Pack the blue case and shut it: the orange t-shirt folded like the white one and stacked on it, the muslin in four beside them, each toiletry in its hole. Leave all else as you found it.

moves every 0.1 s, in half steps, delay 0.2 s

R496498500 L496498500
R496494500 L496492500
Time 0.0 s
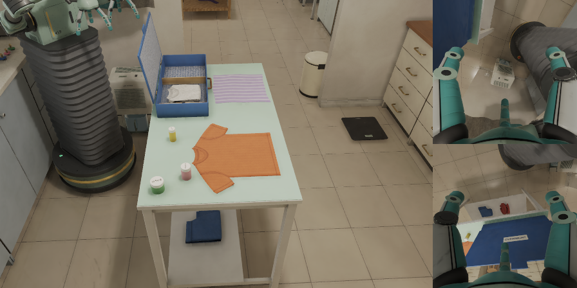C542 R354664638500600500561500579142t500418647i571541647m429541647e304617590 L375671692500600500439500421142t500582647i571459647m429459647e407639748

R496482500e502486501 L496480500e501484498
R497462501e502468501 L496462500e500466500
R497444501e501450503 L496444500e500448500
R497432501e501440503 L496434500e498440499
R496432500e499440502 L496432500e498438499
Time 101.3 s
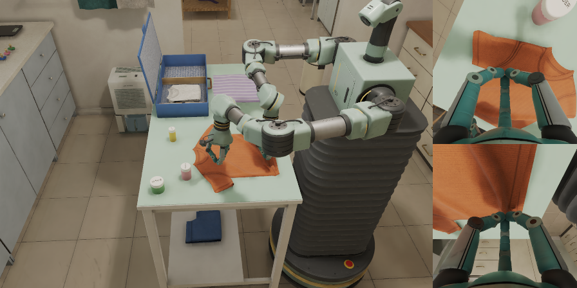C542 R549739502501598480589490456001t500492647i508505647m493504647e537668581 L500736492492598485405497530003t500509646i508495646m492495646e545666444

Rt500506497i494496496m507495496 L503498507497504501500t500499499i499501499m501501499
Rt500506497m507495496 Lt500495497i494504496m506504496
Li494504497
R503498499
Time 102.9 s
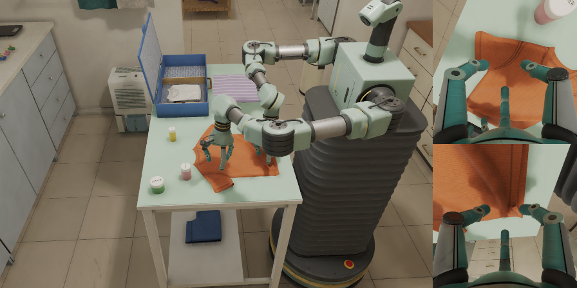C542 R549739500500598481582489444059t500462647i532519647m467519647e537669579 L501737489493599485404497529063t500540647i534480647m466480647e546667441

R504500479511520497500 L507510466509484496500
R504500479511520497500 L507510469511484497500
R504500479510522499500 L505510473511484497500
R503500480512522500500 L506510475511484497500
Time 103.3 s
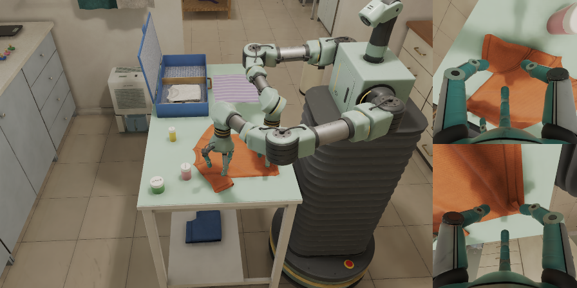C542 R549740497499599487575492435060t500462647i533519647m467519647e537668572 L502739483496599490402498520064t500540647i534480647m466480647e548669435

R502500482513522499500 L504512479509484496500
R502500485513522499500 L504512482509484496500
R501498487511522497500 L504512486509482496500
R503498488510520499500 L505512489508484498500
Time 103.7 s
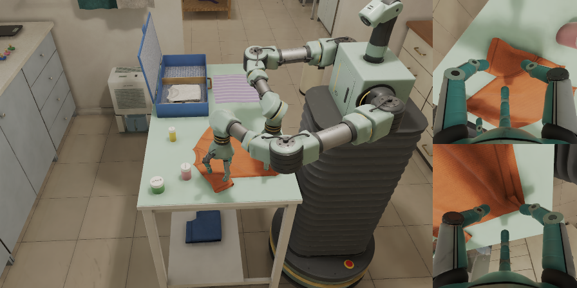C542 R549740493499600494567496426060t500462647i533519647m467519647e538668565 L502741479498600495401498511064t500540647i534480647m466480647e551672430

R502498489506518499500 L504514493
R504500490503514499500 L502514497
R503500492500512500500 L501516498502498501500
R503500495500510500500 L501518498
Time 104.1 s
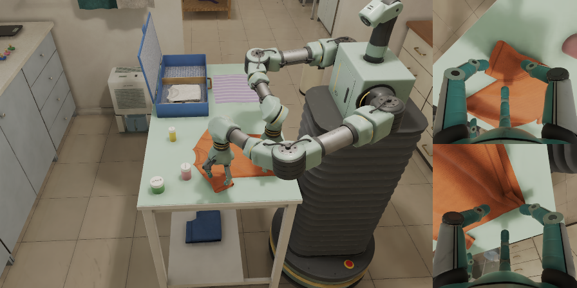C542 R549740491500600500558500418060t500462647i533519647m467519647e539667559 L503743477500600500400500502064t500540647i534480647m466480647e552675427

R503500495500510500500 L504518498
R503500495500508500500 L504516498
R503500495500508500500 L503516499
R502500497500508500500 L502516501
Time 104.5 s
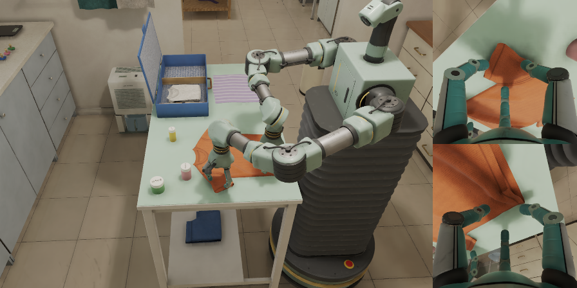C542 R549741489500600500552500415060t500462647i533519647m467519647e540668558 L502747476500600501400500501064t500540647i534480647m466480647e553677427

R503498499500508500500 L502516501
R502498501 L502512501
R502498501
hold
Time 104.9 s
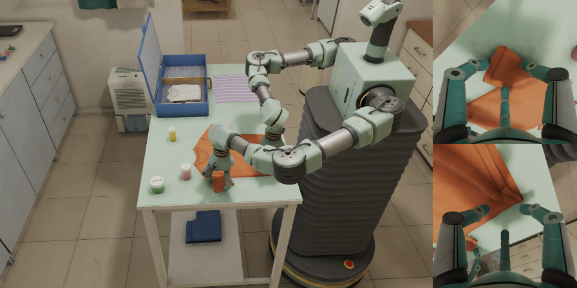C542 R550741488500600500548500412060t500462647i533519647m467519647e540669557 L502750476499600501400499501064t500540647i534480647m466480647e553679427

hold
hold
L502498504t500492500i493504500m507504500
Lt500488500i489506500m510506500
L501498506t500488500i489506500m511506500
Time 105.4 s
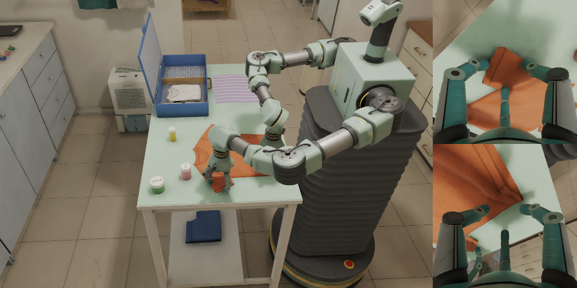C542 R550741488500600500547500412060t500462647i533519647m467519647e540669556 L502751476499600501400499501063t500539647i534480647m466480647e553679427

L500498504t500488500i489506500m511506500
L500498504t500497499i497502499m503502499
L500498504t500494498i493504497m508505497
Lt500491496i489506495m512507495
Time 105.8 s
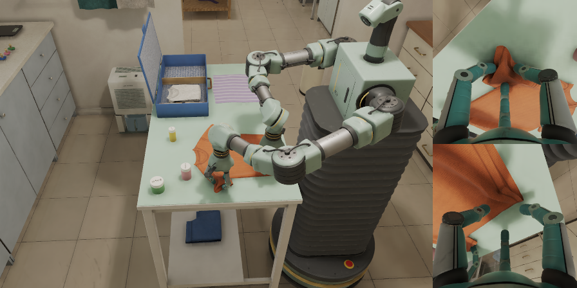C542 R550741488500600500547500412060t500462647i533519647m467519647e540669556 L502751476499600501400499501036t500525647i522487647m476486647e553679428

L501498506t500491498
L501498506t500495499i494503498m506503498
L500498507t500498500i497502500m503502500
Lt500498500i498501500
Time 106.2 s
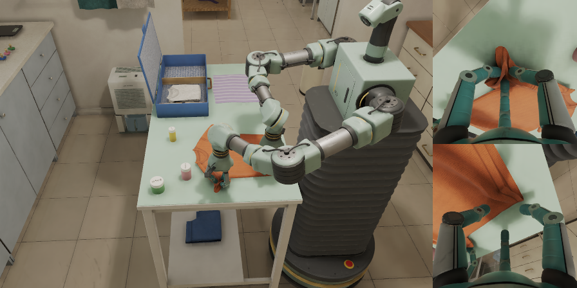C542 R549741488500600500547500412060t500462647i533519647m467519647e540669556 L502751476499600501400499501015t500516644i512493643m487492643e553679428

L500498507t500497500i498502500m502501500
Lt500499500i499500500m501500500
L501498506t500500501i501499501m499499501
Lt500502501i502499502m497499502
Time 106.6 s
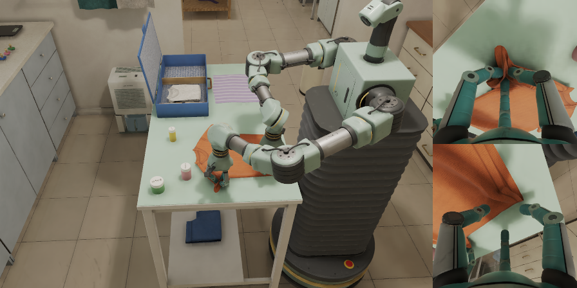C542 R550741488500600500547500412060t500462647i533519647m467519647e540669556 L502751477499600501400499501010t500514644i511494643m489493643e552680429

L502496504t500502501i502498502m497499502
Lt500502501m497499502
Li501499501
Li502499501m498499501
Lt500501501
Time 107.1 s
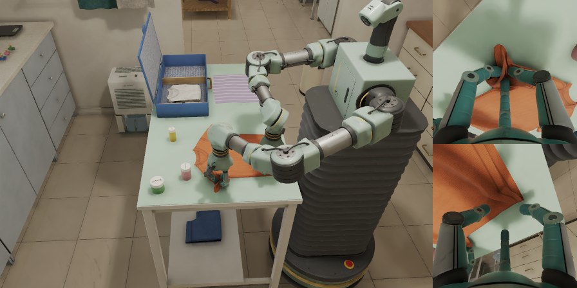C542 R550741488500600500547500412060t500462647i533519647m467519647e540669556 L502751477499600501400499501015t500516645i513493645m486492645e552680429

Lm498499501
hold
Lt500495498i493504497m506503497
L501498503t500486493i482510490m517509490
Lt500478488i473515481m526515481
Lt500480488i475514481m524514482
Li476514481
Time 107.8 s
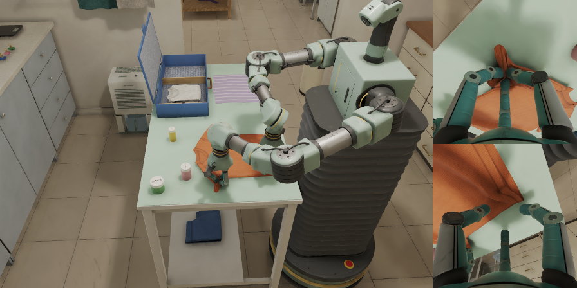C542 R550741488500600500547500412060t500462647i533519647m467519647e540669556 L501751477499600501400499501004t500510643i508495643m492495642e552680429

hold
L501498506i475514481
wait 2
Lt500480488i475514480
L501496503
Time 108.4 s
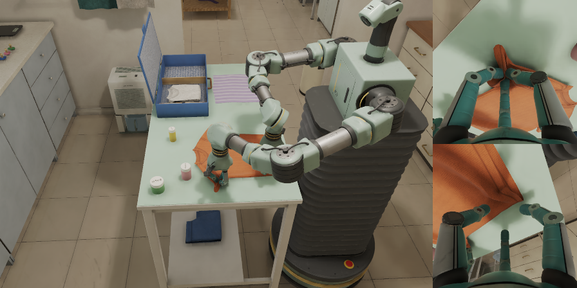C542 R550741488500600500547500412060t500462647i533519647m467519647e540669556 L501751478499600501400499501003t500510644i508495643m492495643e552680430

hold
Lm523514481
L502498504t500480487
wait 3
L502492504
L502486504
L501478506
L501474506
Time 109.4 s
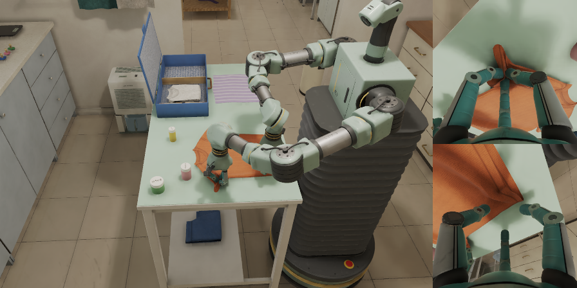C542 R550741488500600500547500412060t500462647i533519647m467519647e540669556 L501751478499600501400499501003t500510644i508495643m492495643e552680430

L501474506
L503476507
L503482507
hold
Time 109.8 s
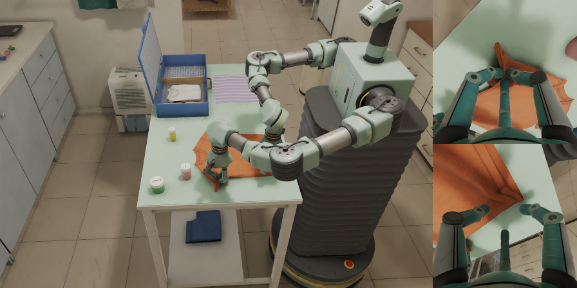C542 R549741488500600500547500412060t500462647i533519647m467519647e540669556 L501748478499600501400499501003t500510644i508495643m492495643e552678430

hold
hold
L504488509
L503482511
L503476514
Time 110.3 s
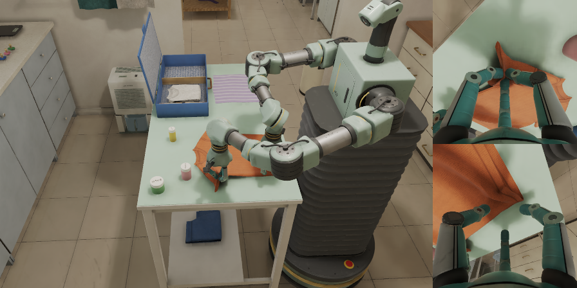C542 R549741488500600500547500412060t500462647i533519647m467519647e540669557 L501747478499600501400499501003t500510644i508495643m492495643e551677430

L502472515
L504472517
L504472519
hold
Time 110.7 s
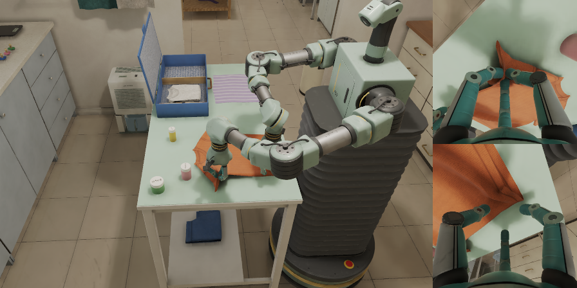C542 R549741488500600500547500412060t500462647i533519647m467519647e540669557 L501745479499600500400499501003t500510644i509495644m493496643e551676430

Li473514478
hold
hold
L504480519
L504474524
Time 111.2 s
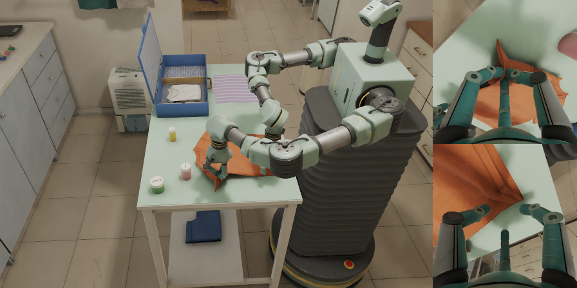C542 R549741488500600500547500412060t500462647i533519647m467519647e540669557 L501743479500600500400500501002t500510644i510496644m494496642e551674430

L504470528
L503466533m521513482
L503466533
L502464534t500479487
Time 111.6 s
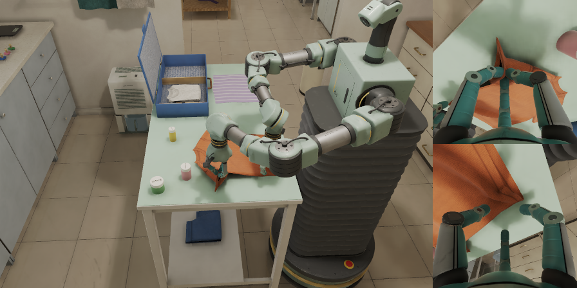C542 R549741488500600500547500412060t500462647i533519647m467519647e540669557 L501742480500600500400500501002t500510644i510497644m495496642e551674431

hold
Lt500478486i471513478
Li470513477m520512483
hold
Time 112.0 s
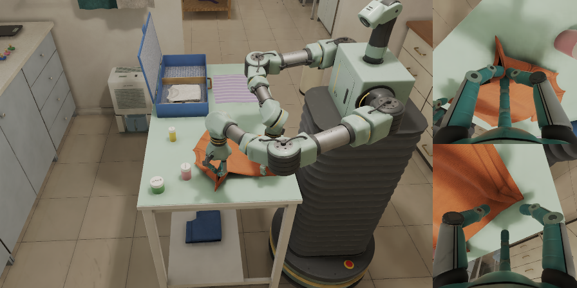C542 R549742488500600500547500412060t500462647i533519647m467519647e540669557 L500741481500600500400500500002t500510645i511498645m496497641e550673432

Lt500477485m521513482
L505472529
L506470532
L506468536i469513476
L504464543
L504460550t500476484
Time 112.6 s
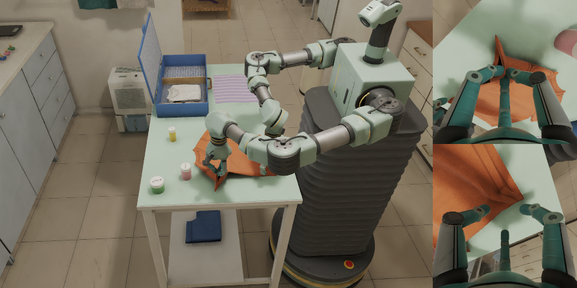C542 R549741488500600500547500412060t500462647i533519647m467519647e540669557 L500741481500600499400500500002t500511645i512498645m496497642e550673432

L504458554i468513475
L505460553t500476484i465514472m519513482
L504460550i464514472
Li461513471m513514486
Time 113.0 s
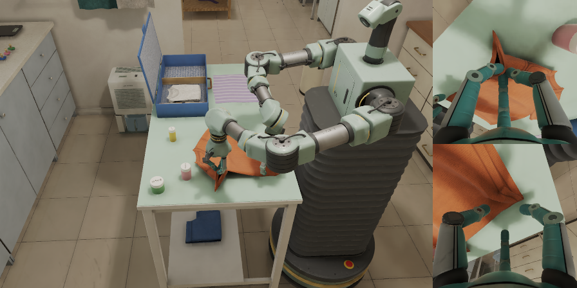C542 R549741488500600500547500412060t500462647i533519647m467519647e540669557 L500740484500600499400500500004t500510645i516498648m501496640e549672434

Lt500478486
Li458511470m507511491
Lm506512492
Lt500507505i487493498m480497513
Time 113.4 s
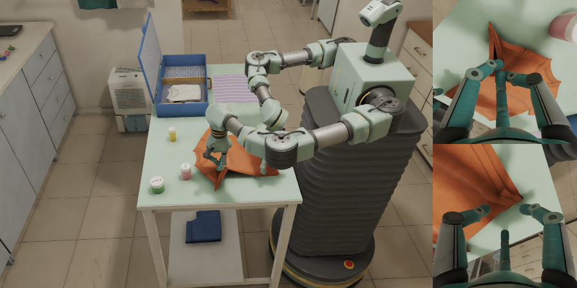C542 R549741488500600500547500412060t500462647i533519647m467519647e540669557 L501738487500600500400500500007t500502642i521502649m511497634e548671436

Lt500505505
Lt500502503
Lt500496501m487499506
Lt500494500i498500499
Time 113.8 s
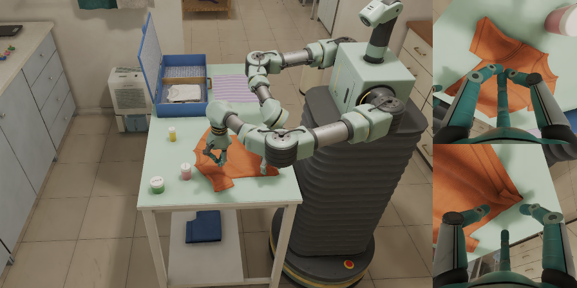C542 R550741489500600500547500412060t500462647i533519647m467519647e540669557 L501735490499600501400499502002t500508647i512495648m499495643e548670437

Lt500504499i501500499m497500500
L503500492t500516500i508496499m491496500
L503500488t500525501i515492500m484492500
L503500483t500524500i519489500m481489500
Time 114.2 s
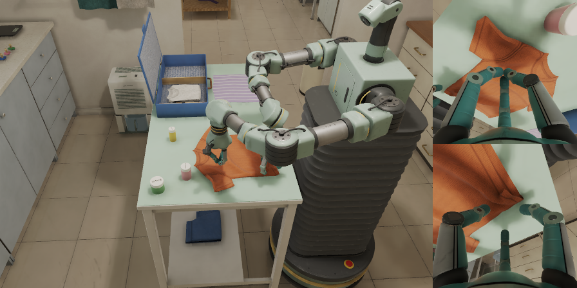C542 R549741488500600500547500412060t500462647i533519647m467519647e540669556 L500736489499600501400499501005t500507647i510494647m490494647e548670437

L503502480
L505502477
L504504474
L505504473
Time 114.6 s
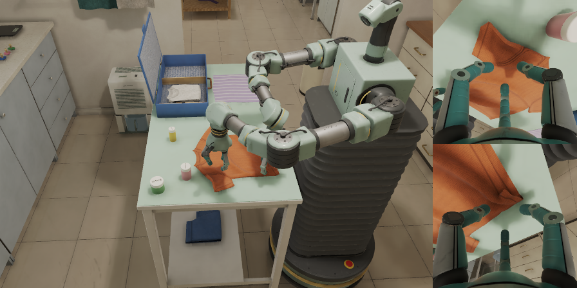C542 R550741488500600500547500412060t500462647i533519647m467519647e540669556 L500736486499600501400499501050t500534647i528484647m472483647e548670435

L503506473
L503508473
L503508473
L503510476
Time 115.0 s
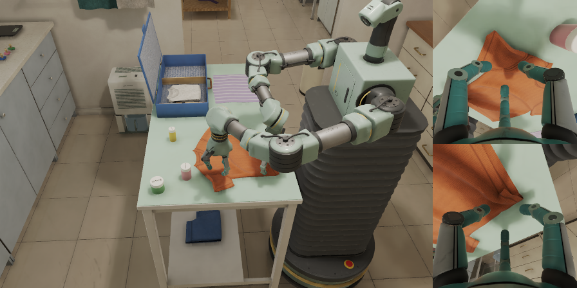C542 R550741488500600500547500412060t500462647i533519647m467519647e540669556 L501737482499600501400499501053t500535647i530483647m470482647e550671431

L503510476
L504512479
L504514482
L504514486
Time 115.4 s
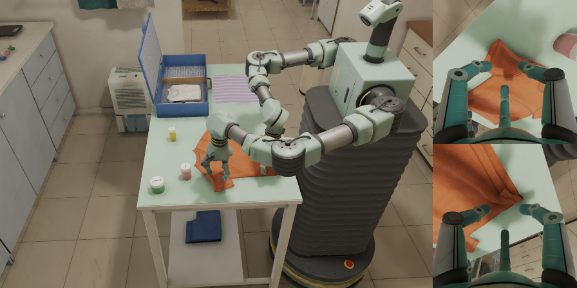C542 R550741488500600500547500412060t500462647i533519647m467519647e540669556 L501740477499600501400499502054t500535647i530483647m470482647e551672429

L502514489
L503514492
L501514494
L503514495
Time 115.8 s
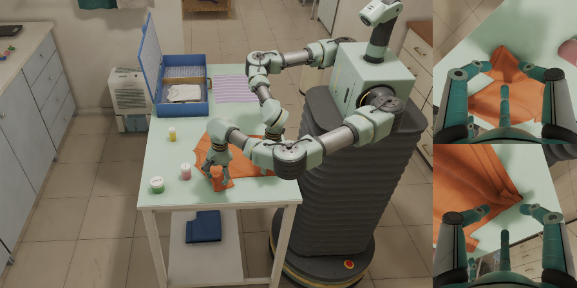C542 R550741488500600500547500412060t500462647i533519647m467519647e540669556 L501742475499600501400499501054t500535647i530483647m470482647e552673427

L502514497
L504514498
L503512499
L504512500
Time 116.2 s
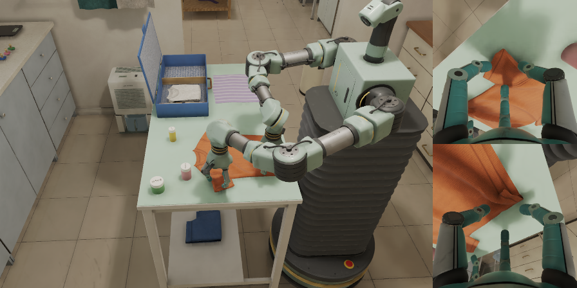C542 R550741488500600500547500412060t500462647i533519647m467519647e540669556 L501745474499600501400499501054t500535647i530483647m470482647e553675426

L502510501
hold
hold
hold
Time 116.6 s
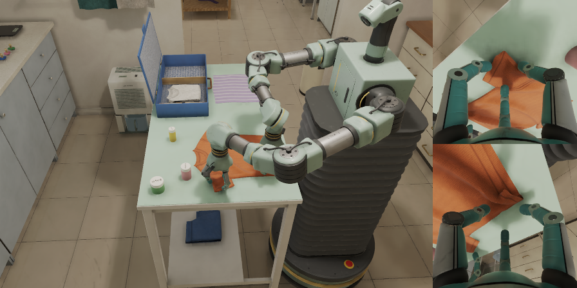C542 R550741488500600500547500412060t500462647i533519647m467519647e540669556 L501748473499600501400499501054t500535647i530483647m470482647e553677426

hold
L503500502
L503504502
L503508502
L503510502
L503510502
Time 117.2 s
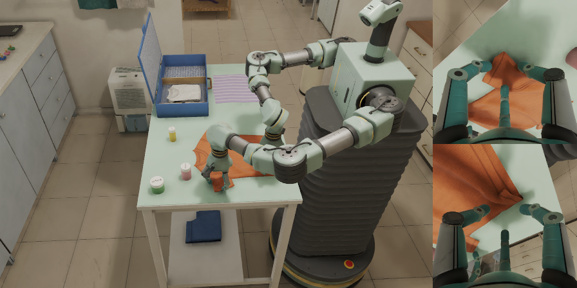C542 R550741488500600500547500412060t500462647i533519647m467519647e540669556 L501748473499600501400499501054t500535647i530483647m470482647e553677426

L503510502
hold
hold
hold
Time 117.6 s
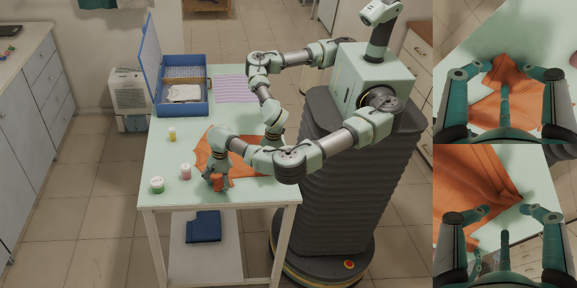C542 R550741488500600500547500412060t500462647i533519647m467519647e540669556 L501750473499600501400499502054t500535647i530483647m470482647e553678427

hold
Lt500491500i493504500m507504500
Lt500487500i490506500m510506500
Lt500487500i490506500m510506500
Lt500494500i496503500m504503500
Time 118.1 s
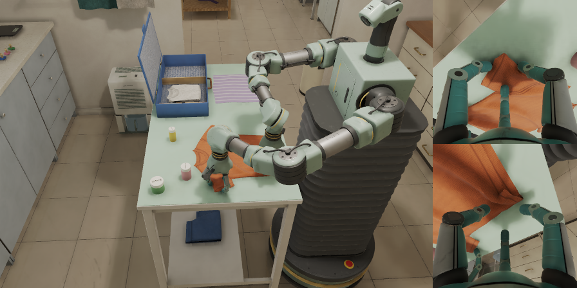C542 R550741488500600500547500412060t500462647i533519647m467519647e540669556 L501751473499600501400499501050t500533647i529483647m471483647e553679427

Lt500497500i496503500m505503500
Lt500497499i497501499m503502499
Lt500493497i493504497m508505497
Lt500491496i490505495m511506495
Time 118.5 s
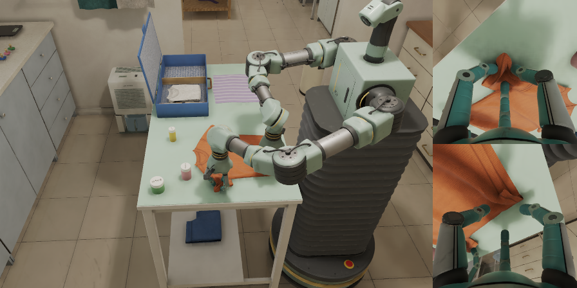C542 R550741488500600500547500412060t500462647i533519647m467519647e540669556 L501751473499600501400499502030t500521647i520489647m478487647e553679427

L502498501
L501498503t500496499i495503498
Lt500499501i500500501m501501500
L500496504t500501501i502499502m499500501
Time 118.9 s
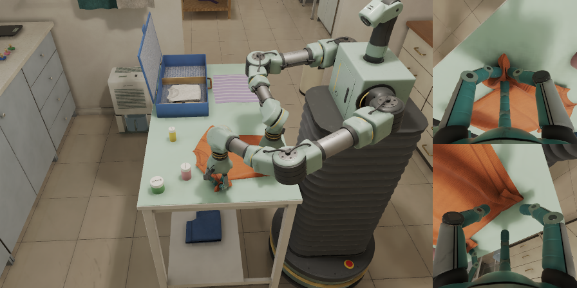C542 R549741488500600500547500412060t500462647i533519647m467519647e540669556 L501751473499600501400499501011t500513644i511493643m487492643e553679427

Lt500501501m498499502
L499496502
L499498502t500501501i502499501m498499501
hold
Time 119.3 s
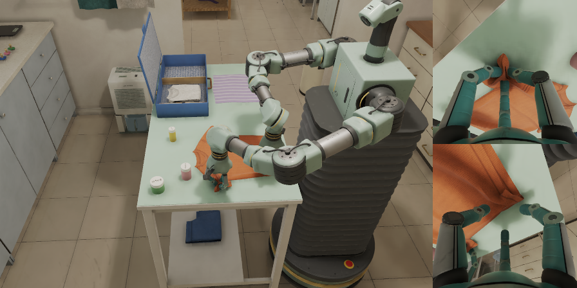C542 R550741488500600500547500412060t500462647i533519647m467519647e540669556 L501751474499600501400499501013t500513645i513493644m487492644e553679427

Lm498500501
L501498503
hold
Li501499501
L502498504m499500501
hold
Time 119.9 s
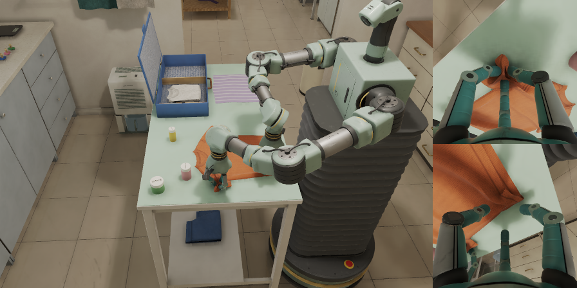C542 R550741488500600500547500412060t500462647i533519647m467519647e540669556 L500751474499600501400499501016t500514646i514492646m485491646e553679427

hold
Lt500493497i491505496m507505496
L502498501t500483491i479512486m519512487
Lt500475484i469518475m530518476
Lt500475483i471518474m529517475
hold
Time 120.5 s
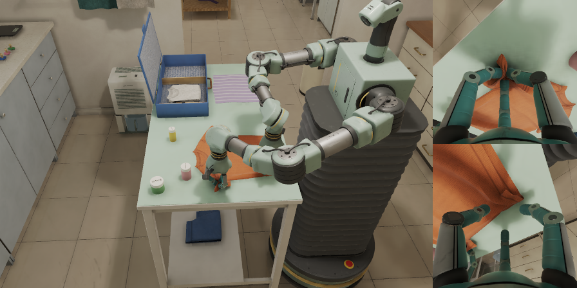C542 R550741488500600500547500412060t500462647i533519647m467519647e540669556 L500751474499600501400499502005t500509644i509494643m491493643e553679428

Lm527517476
hold
hold
L502496501
hold
hold
hold
hold
L502498501
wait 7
L502496501
L500492496
L497486489
L494482482
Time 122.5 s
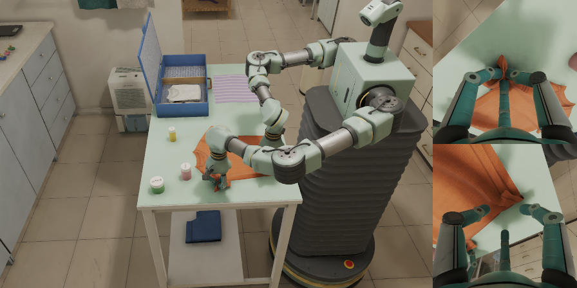C542 R550741488500600500547500412060t500462647i533519647m467519647e540669556 L500751473499600501400499501004t500509644i508494643m492494643e553679428

L492478479
L492478479
L493480481
L496486488
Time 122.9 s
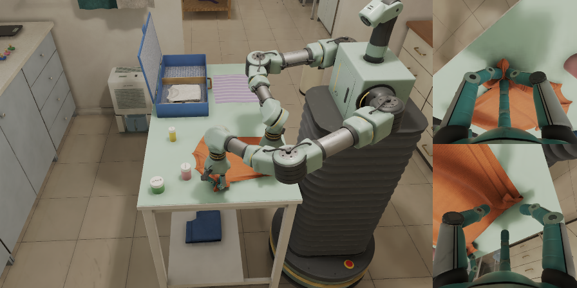C542 R550741488500600500547500412060t500462647i533519647m467519647e540669556 L499749470499600501400499501004t500509644i508494643m492493643e553677426

L499490494
hold
hold
hold
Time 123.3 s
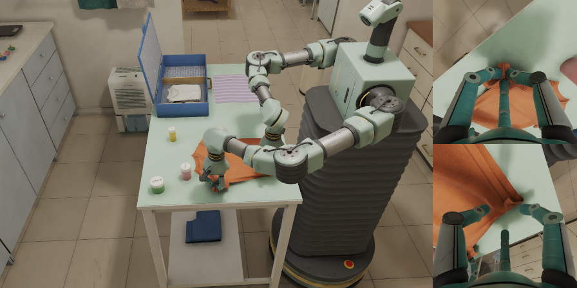C542 R550741488500600500547500412060t500462647i533519647m467519647e540669556 L498747468500600501400500501004t500508644i508494643m492493643e554676425

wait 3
L500492500
L499490497
L499486494
L499484494
L499484494
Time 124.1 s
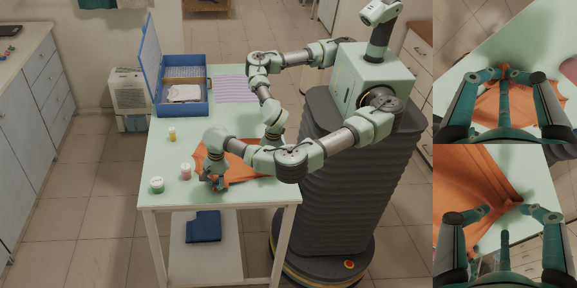C542 R550741488500600500547500412060t500462647i533519647m467519647e540669556 L498747468499600501400499502004t500508644i508494643m492493643e554676425

L499484494
hold
hold
hold
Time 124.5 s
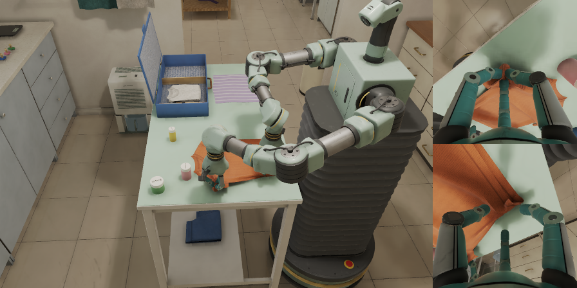C542 R549741488500600500547500412060t500462647i533519647m467519647e540669556 L497746467500600501400500502004t500508644i508494643m492493643e554675425

L500488500
L500484500
L500482500
L500480500
L500480500
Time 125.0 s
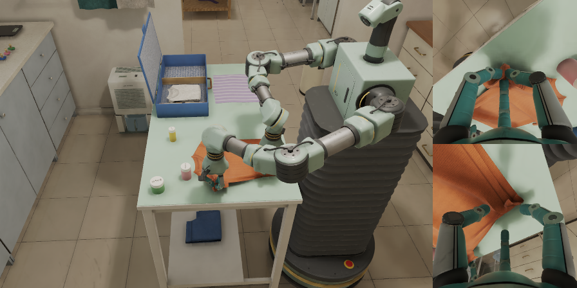C542 R550741488500600500547500412060t500462647i533519647m467519647e540669556 L497745467500600501400500502004t500508644i508494643m492494643e554675425

L500480500
hold
L499482502
hold
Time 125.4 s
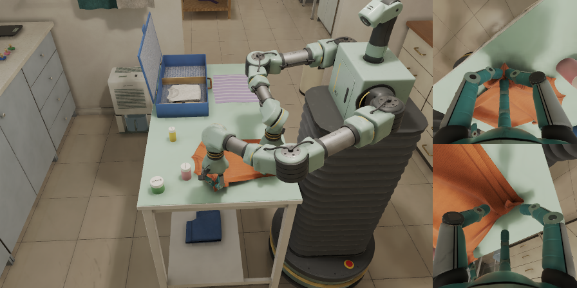C542 R549741488500600500547500412060t500462647i533519647m467519647e540669556 L497744467500600501400500501003t500508644i508494643m492494642e554674425

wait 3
L499484502
L501482503
L501478503
L499476502
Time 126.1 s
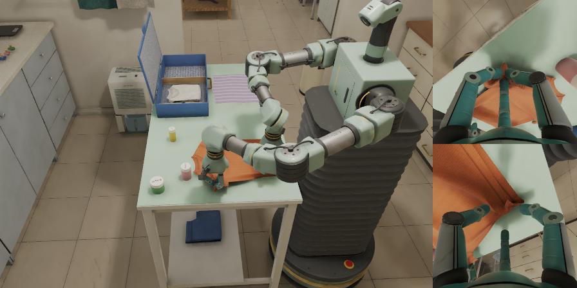C542 R549741488500600500547500412060t500462647i533519647m467519647e540669556 L497744467500600501400500501003t500508644i508494643m492494642e554674424

L499476502i471518474m527517476
L499476502
Lt500476483
hold
